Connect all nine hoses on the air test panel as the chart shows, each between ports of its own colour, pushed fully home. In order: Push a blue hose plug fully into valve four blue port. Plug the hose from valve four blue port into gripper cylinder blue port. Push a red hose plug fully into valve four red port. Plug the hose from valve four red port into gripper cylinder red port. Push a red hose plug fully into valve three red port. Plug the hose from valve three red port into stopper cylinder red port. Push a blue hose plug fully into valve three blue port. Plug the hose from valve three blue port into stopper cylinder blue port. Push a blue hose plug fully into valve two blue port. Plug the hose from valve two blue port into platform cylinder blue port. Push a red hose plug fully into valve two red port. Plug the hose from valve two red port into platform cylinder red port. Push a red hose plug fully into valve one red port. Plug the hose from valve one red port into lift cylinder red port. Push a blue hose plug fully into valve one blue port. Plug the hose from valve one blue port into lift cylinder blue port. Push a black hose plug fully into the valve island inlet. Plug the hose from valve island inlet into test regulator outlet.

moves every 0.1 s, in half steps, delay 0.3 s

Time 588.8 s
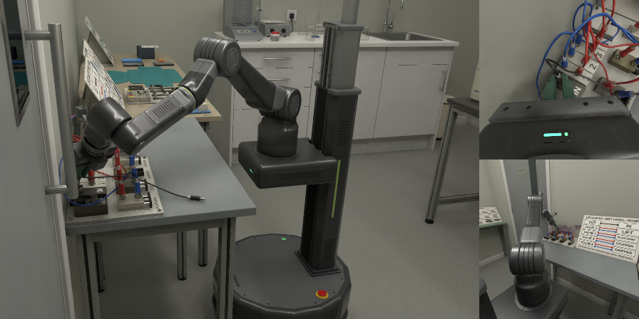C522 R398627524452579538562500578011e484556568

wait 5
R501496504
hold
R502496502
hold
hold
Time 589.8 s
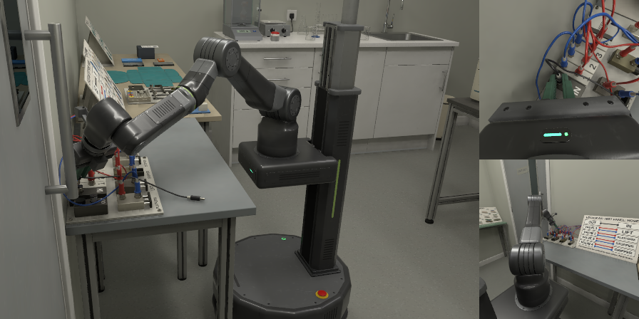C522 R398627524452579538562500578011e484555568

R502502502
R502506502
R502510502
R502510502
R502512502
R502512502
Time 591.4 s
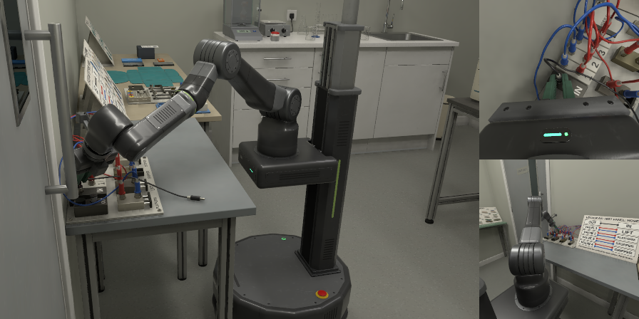C522 R398631524451578538562501578011e484557567

R503512505
R503500505
R503498505
hold
hold
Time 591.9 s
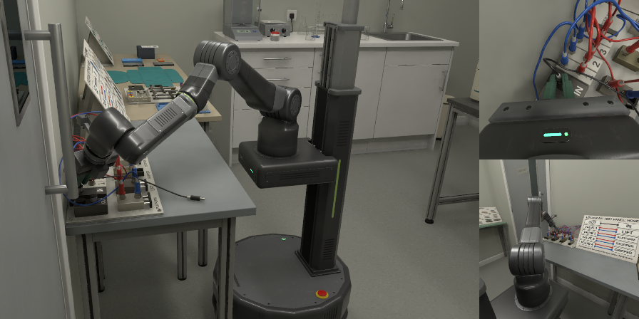C522 R398632524451578538562501578011e484557567

R503498505500502498512
hold
hold
hold
hold
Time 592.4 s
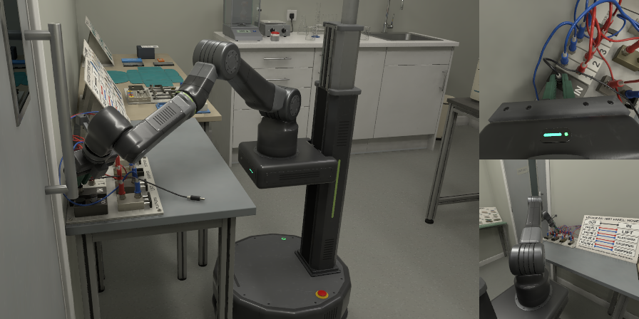C522 R398632524452579538563500578011e484557567

hold
R507486495
R521464486
R535442476498498500500
R546428472496498497500
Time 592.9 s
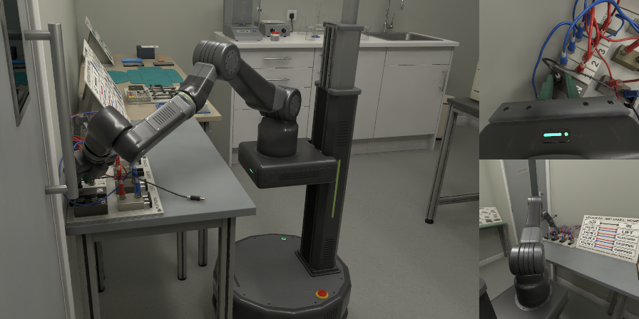C522 R399631524453579539563499578023e484557567

R555422480490496488500
R564426498479490472500
R573442522471486458500
R584466539467484451500
R591490546467482447500
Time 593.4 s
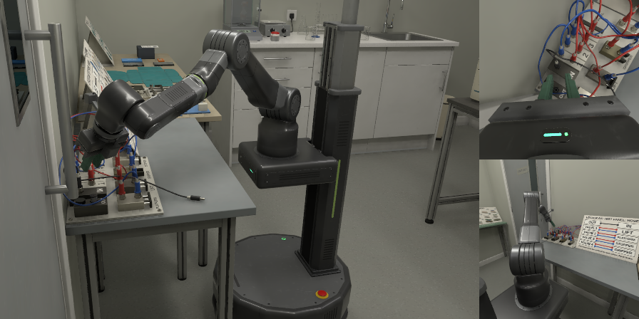C522 R411614518459586530559500580023e492545571

R594500549468482443500
R596506551471482441500
R596506551473482442500
R593514548474482442500
R583530543475482440500
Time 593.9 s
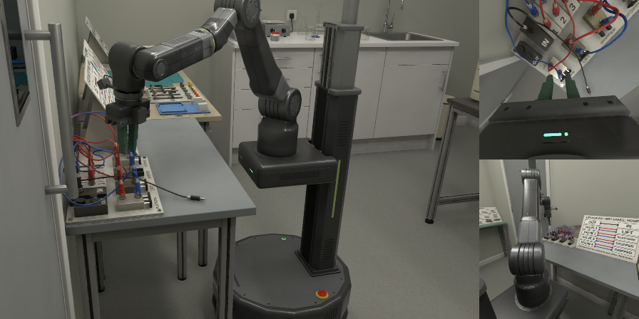C522 R435611529503600499545499589023e497523592

R569552534479482439500
R554572525481484439500
R544576517484486444500
R532564512488488455500
R521542508491490472500
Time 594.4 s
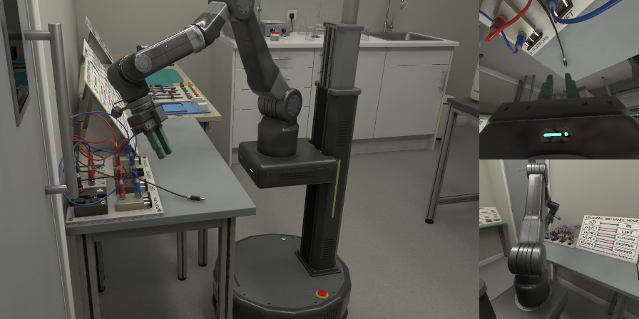C522 R454619538549586485531499595023e492522598

R511520506496496487500
R505506505499500496500
R501500504500500498500
hold
hold
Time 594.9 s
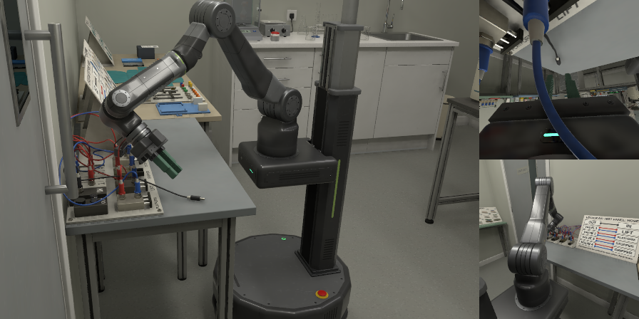C522 R460631540572567483524500597023e479534592

hold
R519514498500498500500
R538530493500494500500
R549542491500492500500
R547544491500494500500
R540540493500496500500
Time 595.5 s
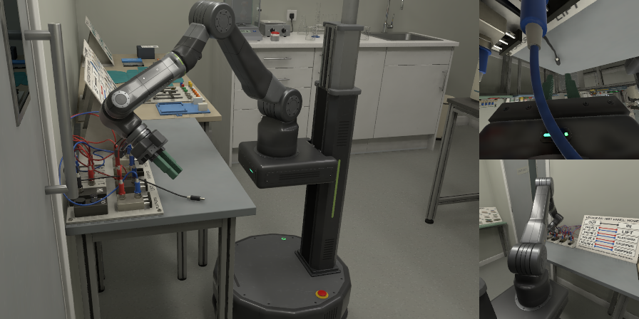C522 R462633539573567484522499597023e480535590

R529534495
R519528498
R510524500
hold
R502502502
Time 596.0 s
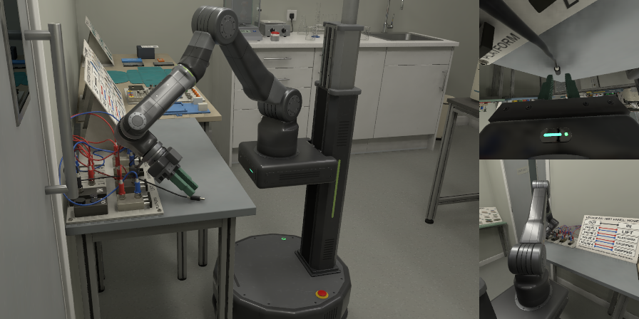C522 R472644537573567487518499598023e481538585

hold
hold
R502498502500498500477
hold
hold
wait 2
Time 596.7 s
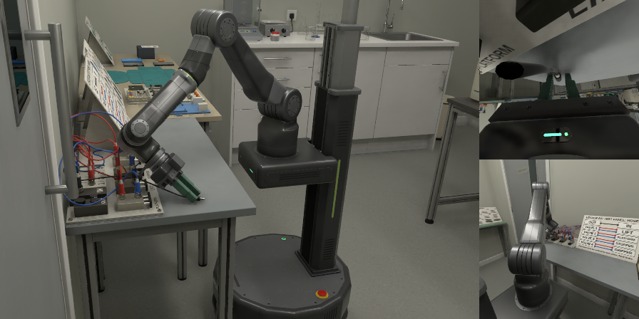C522 R473646537573567488517499598023e481539584

hold
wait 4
R502474502500504508500
R498448500502506519500
R487426491505510536500
R476422479511516549500
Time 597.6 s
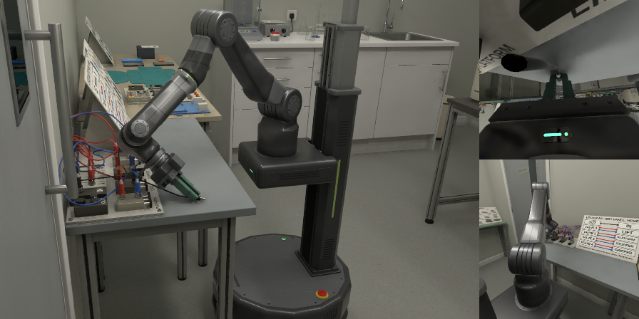C522 R473646537573567488518499598011e482537585

R463420468516518556500
R452422462517518558500
R443430458519520561500
R437440457521520559500
R427454455524520557500
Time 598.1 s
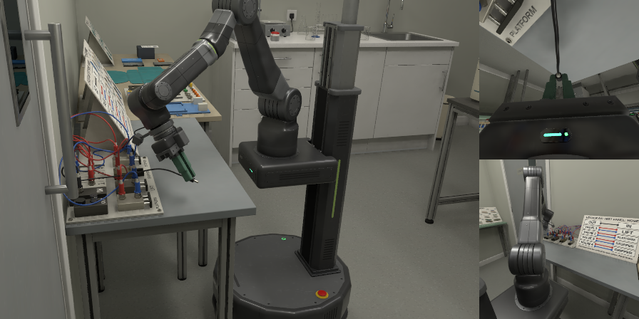C522 R467627531541591488530499595011e500521593

R417468455526520558500
R411476456527518558500
R408480458530518557500
R406482458532520555500
R408486460533520551500
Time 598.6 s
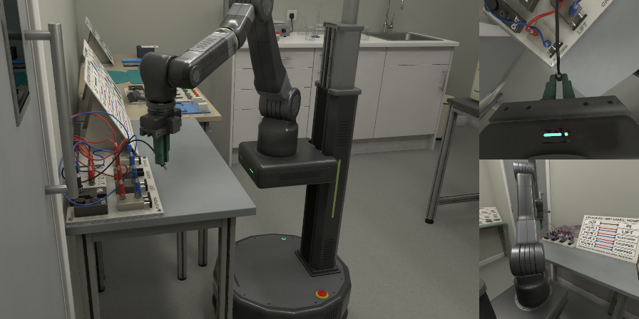C522 R448614520489599507547499588011e506525584

R415506474527514540500
R422530491519508526500
R434542506511506516500
R445546510506504509500
R457546510503502507500
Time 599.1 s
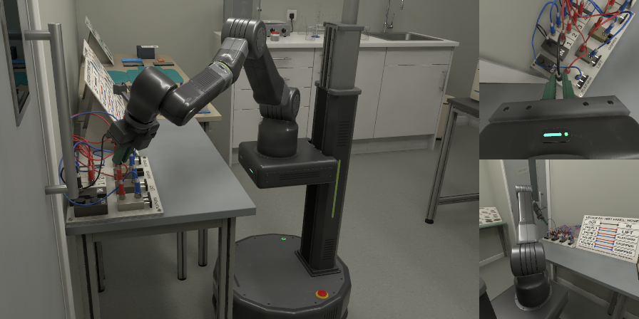C522 R424612510454581535561500580011e498549565

R466544508503500505500
R481536504
R495528503
R502514502
R502506502
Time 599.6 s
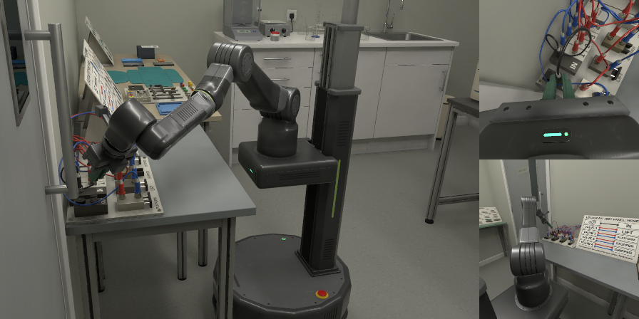C522 R412623511449576541563500578011e493559561

hold
hold
hold
hold
hold
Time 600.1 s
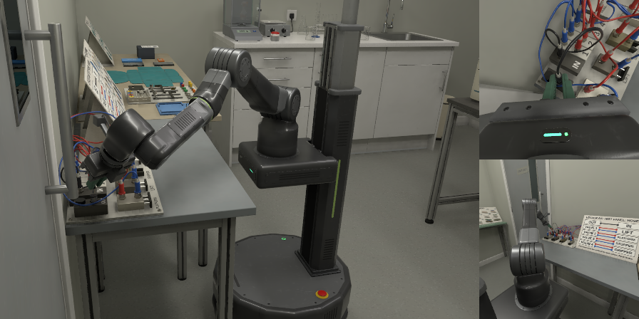C522 R411627511449576541562500578011e492561561

R502500502
R500504502
R500510502
R502510502
R502510502
R502512502
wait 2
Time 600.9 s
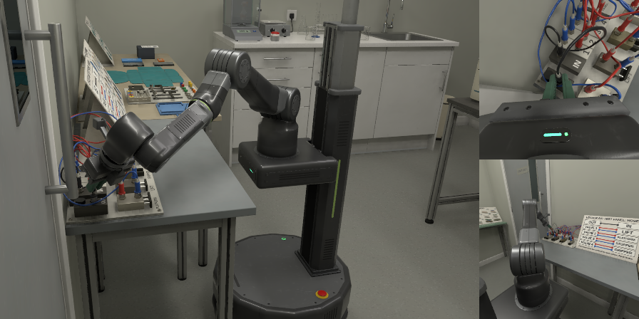C522 R411629511449576541562500578011e492562560

hold
R501512504
R503522505
R503530505
R501534504
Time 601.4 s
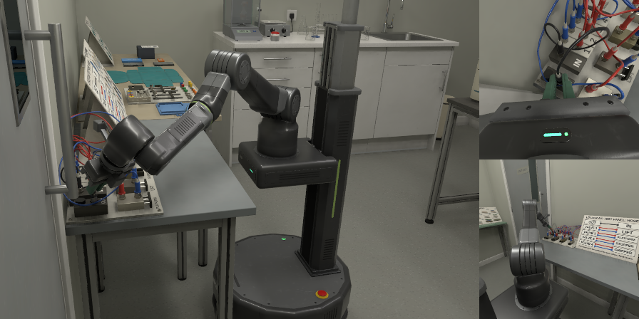C522 R411630511449575541562500578011e492562560

R501528504
R501524504
R501512504
R501500504
R501498504
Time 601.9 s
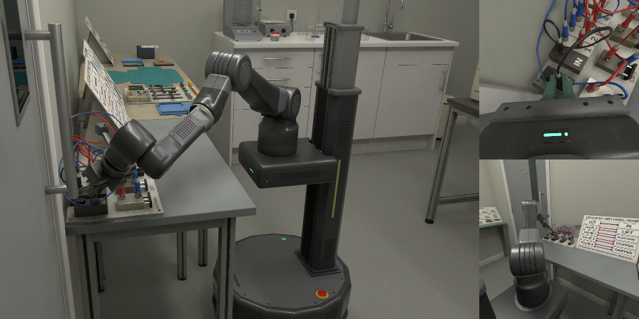C522 R411632511447574541562501578011e492564559

hold
hold
R503498505498500498512
hold
hold
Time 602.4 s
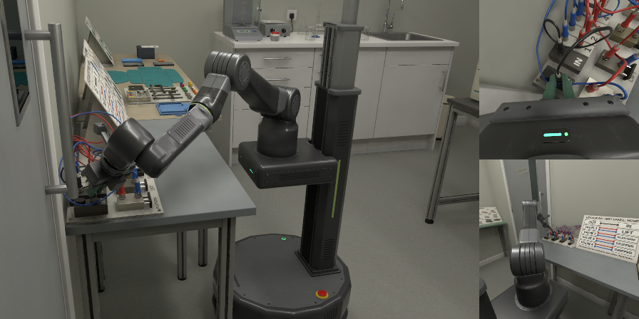C522 R411632511449575541562500578011e491563560

hold
hold
hold
hold
hold
R507488495
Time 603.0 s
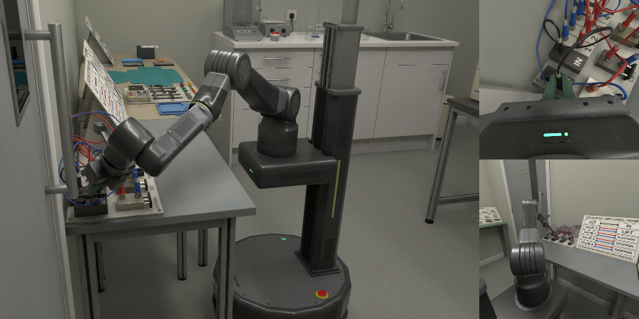C522 R411632511449576540562501578011e492562560

R519470485
R533450478
R540438473
R537428475500496500500
R528416481499488496500
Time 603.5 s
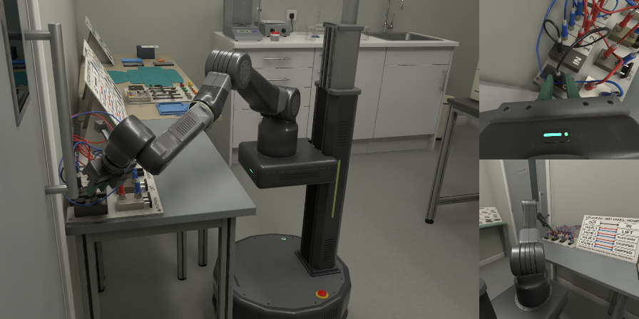C522 R413630510449576540562500578023e493562560

R515406495495478493500
R507400507494470491500
R504412533494466489500
R502436562494464487500
R504460586494464487500
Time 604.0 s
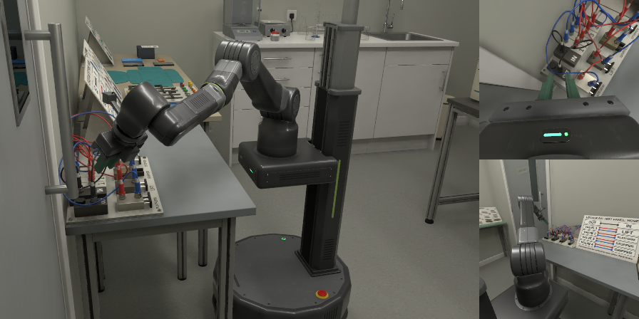C522 R420610504448578535555500583023e499554561

R505476599494468487500
R507486601496470487500
R505488603498470487500
R505488601498470487500
R505486601498470487500
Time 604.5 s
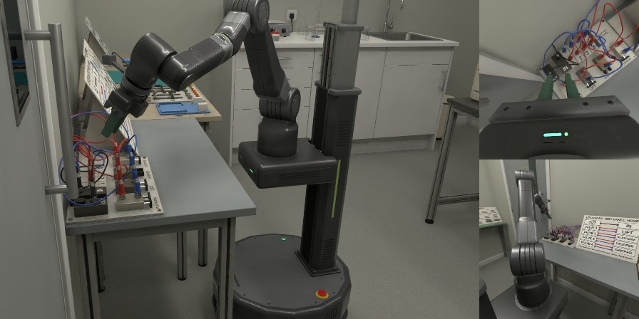C522 R421595523450586512524500597023e505521590

R505488589500472490500
R505490570500478492500
R503494545501488494500
R502496523500496498500
R501498506
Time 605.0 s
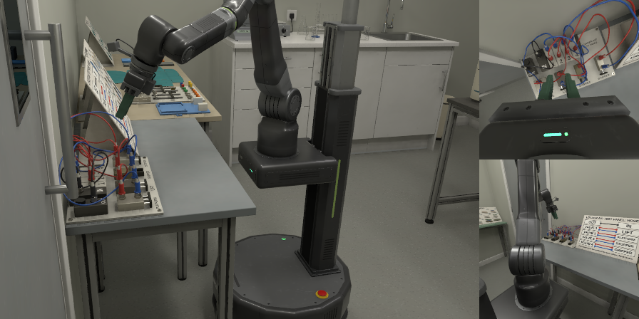C522 R423592548457590498496500600023e510509611

R500498502500500500500
hold
hold
hold
hold
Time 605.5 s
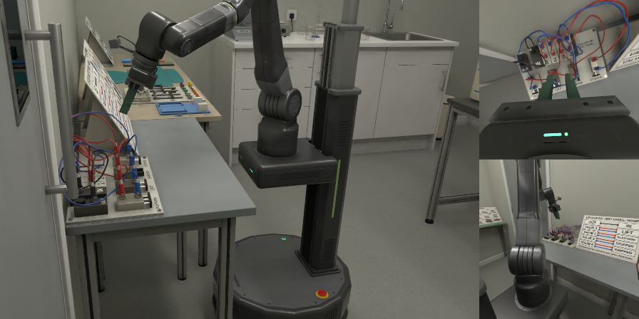C522 R423591552459591497492500600023e510508613

hold
hold
hold
hold
hold
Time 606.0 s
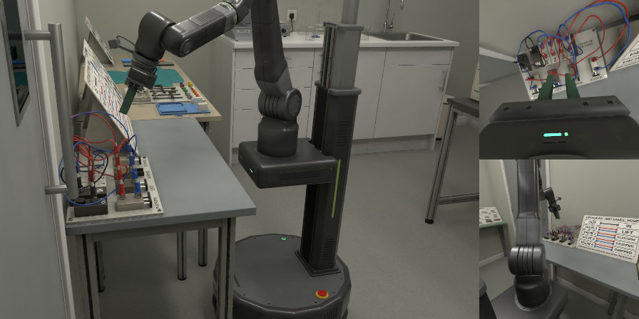C522 R423591552459591497493500600023e510508613

hold
hold
hold
hold
hold
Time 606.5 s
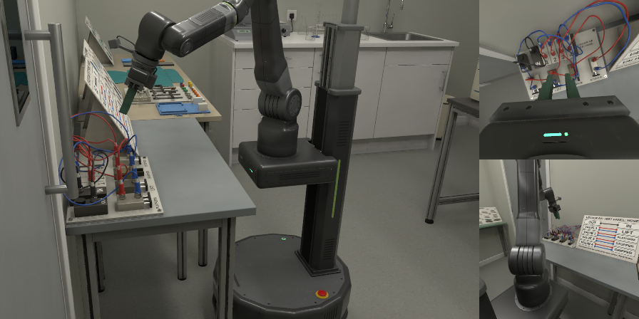C522 R423591552459591497493500600023e510508613

done
